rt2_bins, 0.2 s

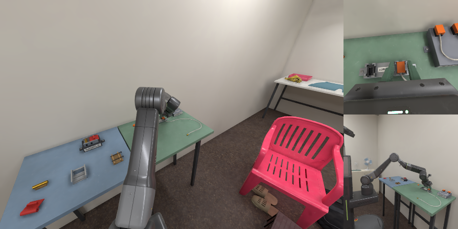R 706 -417 47, 65 5 -76, 9 -100 0, 34. Base. Camera -90 -47 591, 74 -42 -52, -49 -87 0

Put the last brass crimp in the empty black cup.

0 121 126 138 128 131 142 207 128 128 128
